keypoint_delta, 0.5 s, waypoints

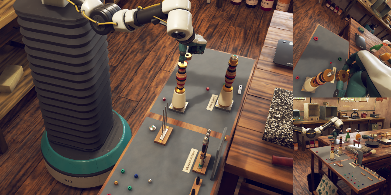R 156 776 1057, 0 100 0, 60 0 80, 14, tips 18 26 107, 17 65 108, 7 44 63, -10 42 56, -22 42 51. Base. Camera 1895, 1 67 74, 100 -1 0

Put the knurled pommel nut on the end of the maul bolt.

R487513515508500511492500489t499508496i502490496m500500500r500501499l500500500 B500500500
